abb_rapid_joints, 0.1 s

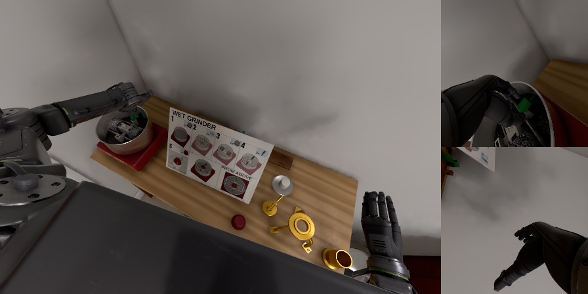R joints -55 13 18 136 -3 6 -24, 328 -328 305, 79 -46 -40, 61 61 51, 81, tips 13 -10 103, 18 89 104, 3 90 105, -11 90 102, -24 88 86. L joints 42 67 -66 81 30 -67 99, 494 549 199, 3 7 -100, -38 -92 -8, 28, tips 12 -19 105, 20 -60 106, 5 -60 105, -9 -34 55, -18 -33 49. Torso joints 887. Base. Head 19 59. Camera 116 23 781, 49 16 -86, 32 -95 0
T_ROB_R: MoveAbsJ [-55.0,13.5,18.5,135.9,-2.5,6.2,-24.1], vmax, fine, tool0;
T_ROB_R: g_MoveTo 80.6;
T_ROB_R: Set_thumb [12.6,-10.4,103.3];
T_ROB_R: Set_index [17.7,89.0,104.3];
T_ROB_R: Set_middle [3.3,89.6,105.3];
T_ROB_R: Set_ring [-10.5,89.9,102.2];
T_ROB_R: Set_little [-23.6,87.9,85.7];
T_ROB_L: MoveAbsJ [42.4,67.2,-66.2,81.1,30.3,-67.0,99.0], vmax, fine, tool0;
T_ROB_L: g_MoveTo 28.0;
T_ROB_L: Set_thumb [12.4,-19.0,104.7];
T_ROB_L: Set_index [19.8,-59.5,105.6];
T_ROB_L: Set_middle [5.1,-59.5,105.3];
T_ROB_L: Set_ring [-8.7,-34.2,55.4];
T_ROB_L: Set_little [-18.3,-33.4,49.3];
Set_torso [886.9];
Set_base [0.0,0.0,0.0];
Set_head [18.5,58.9];

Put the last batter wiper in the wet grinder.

T_ROB_R: Set_thumb [12.5,-10.3,103.3];
T_ROB_R: Set_index [17.8,89.0,104.3];
T_ROB_R: Set_ring [-10.6,89.9,102.2];
T_ROB_L: MoveAbsJ [38.7,74.2,-68.5,95.7,15.7,-61.3,101.1], vmax, fine, tool0;
T_ROB_L: g_MoveTo 27.9;
T_ROB_L: Set_thumb [12.5,-18.9,104.8];
T_ROB_L: Set_index [19.8,-59.6,105.6];
T_ROB_L: Set_middle [5.1,-59.9,105.2];
T_ROB_L: Set_ring [-8.7,-34.2,55.5];
T_ROB_L: Set_little [-17.3,-33.4,50.2];
Set_head [18.6,58.8];
